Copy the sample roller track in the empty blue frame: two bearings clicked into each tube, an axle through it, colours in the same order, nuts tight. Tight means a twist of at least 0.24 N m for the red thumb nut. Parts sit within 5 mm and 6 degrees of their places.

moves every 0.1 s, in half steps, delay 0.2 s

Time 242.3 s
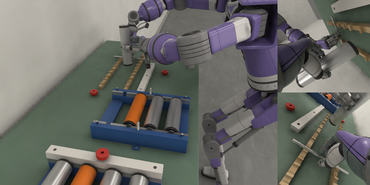C531 R493631568500600500479500402018t515530624i523563626m506563625r490540566e562558606 L488599526412515544454491412042t515482625i521426625m504425625r487426621e546563419

Rt500498500i500501500m500501500r500500501
Rt500499500i500501500m500500501
Rm500501501
hold
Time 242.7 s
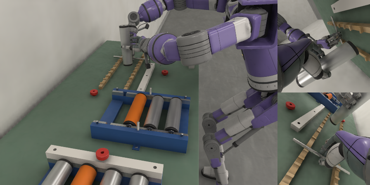C531 R493632567500600500479500402014t515533624i523561625m506562625r490540566e562558606 L488599526412515544454491412042t515482625i521426625m504425625r487426621e546563419

hold
hold
Rt500504500i500497500m500495500
Rt500505500i500496500m500494500
Ri500495500m500494500
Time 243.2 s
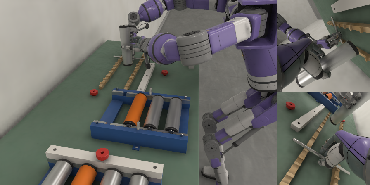C531 R493632567500600500479500402016t515532624i524562625m506562626r490540566e562558606 L488599526412515545454491412042t515482625i521426625m504425625r487426621e546563419

Rt500499500i500495500m500494500
Ri500495500m500499499
Ri500495500
Rt500503500i500499500m500497499
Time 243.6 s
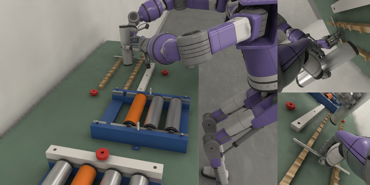C531 R493631567500600500479500402008t515533625i524557626m507556626r490540566e562558606 L488599526412515544454491412042t515482625i521426625m504425625r487426621e546563419

Rt501509497i499497498m500494498r500500499
Rt501514496i498494497m499492497r500500497
Rt501516495i498493497m499491496
Rr500500497
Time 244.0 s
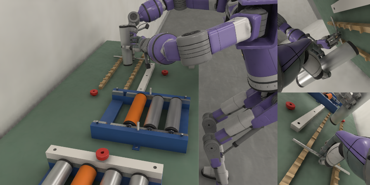C531 R493632567500600500479500402006t515534624i524555625m507555626r490540565e562558606 L488599526412515544454491412042t515482625i521426625m504425625r487426621e546563419

Rr500500497
hold
Rr500500497
Lt499476494r501503500
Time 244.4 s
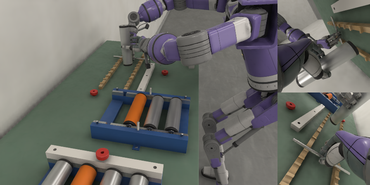C531 R493632568500600500479500402005t515535624i523555625m507555626r490540561e562558606 L488599526412515544454491412042t515482625i521426625m504425625r487426621e546563419

R500492500r500501497
R503474501
R512458497506502498500
R538452488519508490500m499491495r500501498
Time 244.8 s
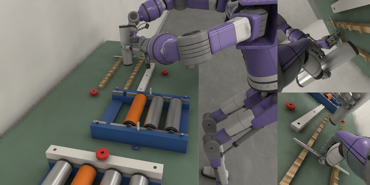C531 R493629568500600500479500402005t515535624i523555625m507555626r490541558e562556607 L488600526412515544454491412042t515482624i521426625m504425625r488425621e546563419

R564458477529514486500 L502492506499498503500
R586474468528514488500e525422513 L505480517492490508500e492484506
R598490459522510491500e525442513 L506470530481480512500e459396558
R599498452508504494500e524456511 L506466541470468517500e443344607
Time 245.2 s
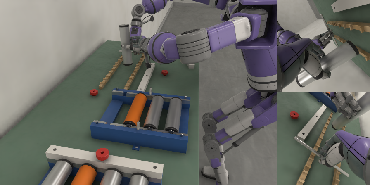C531 R506621563508598517472519406005t515535624i523555625m506554625r490542556e566540609 L488597527410513541457489410042t515482624i521426625m504425625r488425621e544561420

R599498445496498500500 L500448546464456522500e452356629
R598498439486494504500 L505452552465452515500e466410640
R593502437479490507500 L508460560472450505500e477434651
R580506442476488510500 L506468560481448491500
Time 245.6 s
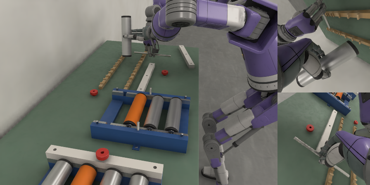C531 R525621553509598518472520406005t515535624i523555625m506554625r490542556e570533611 L489590535402509517481467408042t515482624i521425625m504425625r488425621e536539438

R565512453478490509500 L506478560494450474500
R546524465483492507500 L505494552505460461500e498504577
R526530478489494505500 L501510539515472453500e491530530
R511520489494498500500 L496522521519484447500e490530498
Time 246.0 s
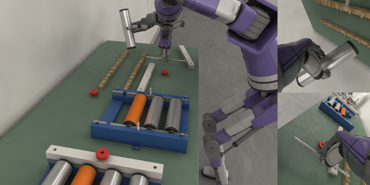C531 R542624541501600502478503402005t515535624i523555625m506554625r490542556e574532615 L491585548406524476511457411042t515482624i521425625m504425625r488425621e533529471

R503506497 L493526514521492446500e491526484
L493530509521496446500e491526480
L492532506520498444500
L489534500520502444500
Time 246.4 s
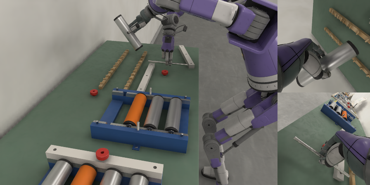C531 R543627539500600500479500402005t515535624i523555625m506554625r490542556e573534615 L490591551423559474505465407042t515482624i521425625m504425625r488425621e532534470

L490538498520504444500
L490540496517506443500
L490542496517510443500
L488544497515512444500
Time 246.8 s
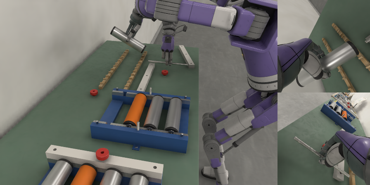C531 R543627539500600500479500402005t515535624i523555625m506554625r490542556e573534615 L489602551460591486489481402042t515482624i521425625m504425625r488425621e529547466

L490550496514510446500
L492566497511508459500
L495576498507506475500t501477495
Rt500515495i499494498r500501500 L499566498
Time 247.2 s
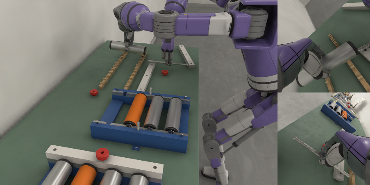C531 R543627539500600500479500402005t515535624i523555625m506554625r490542556e573534615 L488612551494600498478496402042t514482624i521426625m504425625r488425621e529559471

L500552500501500497500
L500530500
L500518500
hold
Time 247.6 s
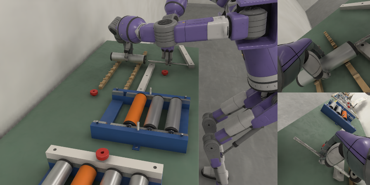C531 R543627539500600500479500402005t515535624i523555625m506554625r490543556e573534615 L488625551503600500476501403042t514482624i521426625m504425625r488425621e530569477

hold
hold
R497500497501498502500
R491500495501494502500
R490500496501494502500
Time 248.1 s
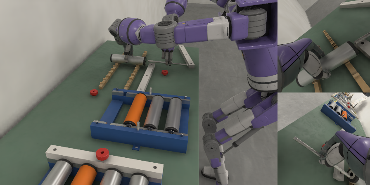C531 R543627539500600500479500402005t515535624i523555625m506554625r490543556e573534615 L488627551502600500476500403042t515482624i521426625m504425625r488425621e531570478

R492502497501496502500
R492500497
R493500499500498500500
R494500500
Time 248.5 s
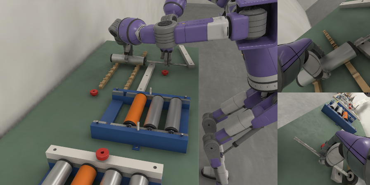C531 R541627538499600500483500401005t515535624i523555625m506554625r490543556e572536615 L488627551502600500476500403042t515482624i521426625m504425625r488425621e531570478

R493498503
R493498503
R494500500
R496500500t499514495
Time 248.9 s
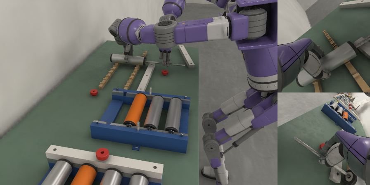C531 R539627539499600500484500401005t515535624i523555625m506554625r490543556e572538615 L488627551502600500476500403042t515482624i521426625m504425625r488425621e531570478

hold
hold
R493498503
R484498504
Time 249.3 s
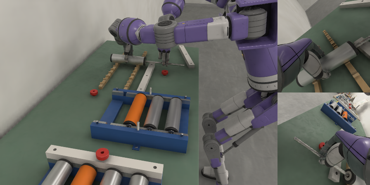C531 R538627539499600500484500401005t515535624i523555625m506554625r490543556e572538615 L488627551502600500476500403042t515482624i521426625m504425625r488425621e531570478

R476498504
R468500507 Lt502477495i500513497r500504499
R460500508
R456500510
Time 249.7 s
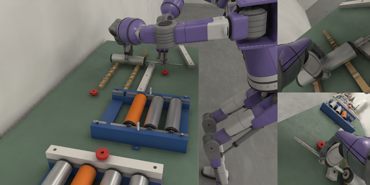C531 R534627539499600500484500401005t515535624i523555625m506554625r490543556e571541615 L488627551502600500476500403042t515482624i521426625m504425625r488425621e531570478

R453498511
R453498511
R458500509
R466500506
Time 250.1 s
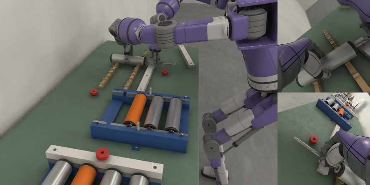C531 R526627542499600500484500401005t515535624i523555625m506554625r490543556e570545615 L488627551502600500476500403042t515482624i521426625m504425625r488426621e531570478

R474498505
R482500503500500500500t499511496i500496498m499494497
R490500502t500504499i500499499m500498499
Rt500499500i500501500m500501500
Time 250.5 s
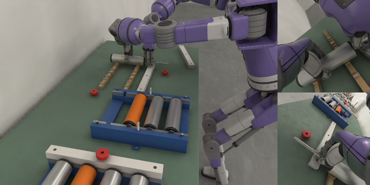C531 R518627543499600500484500401005t515535624i523555625m506554625r490543556e568548613 L488627551502600500476500403042t515482624i521426625m504425625r488426621e531570478

Rt500499500i499501500
Rt500499500i500502500m500502500
Rt500498500i500503500m500503500
Rt500495500i500507500m500507500r500499502
